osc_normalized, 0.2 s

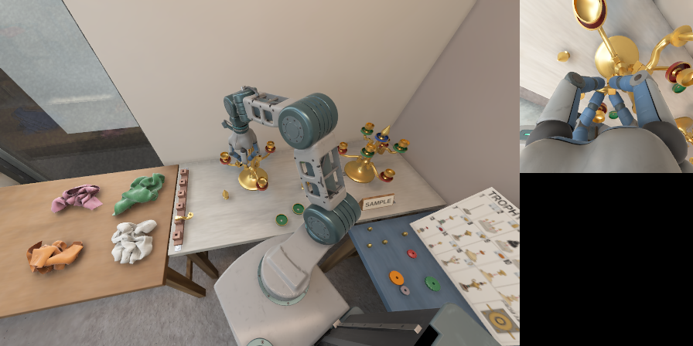R 506 -126 973, 1 -4 -100, -48 -87 3, 17, tips 0 -17 157, 19 0 156, 0 19 156, -18 0 156. Base. Head -33 51. Camera 4 122 1549, 53 -34 -77, -54 -84 0

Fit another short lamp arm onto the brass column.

[-0.005, 0.003, -0.005, 0.000, 0.000, 0.000, 0.97, 0.000, -0.055, 0.036, 0.069, 0.000, 0.043, 0.003, 0.075, 0.053, -0.065, 0.000, 0.048, 0.000, 0.000, 0.000, 0.000, 0.000]
